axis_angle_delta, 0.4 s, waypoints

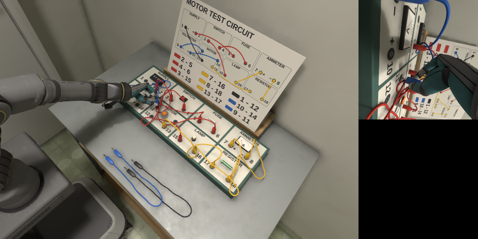R 560 -113 66, 31 -73 -61, 94 34 8, 0, tips 13 30 104, 14 48 105, 5 37 53. Base. Camera 219 -493 744, 42 33 -84, 67 -74 4

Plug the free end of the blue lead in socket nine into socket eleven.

position: -0.1 0.0 -0.5; rotation: -0.18 0.98 0.05 0.4; thumb: 0.2 2.2 -0.9; index: 0.4 -2.1 -1.0; middle: 0.0 0.0 0.0
base: 0.0 0.0 0.0
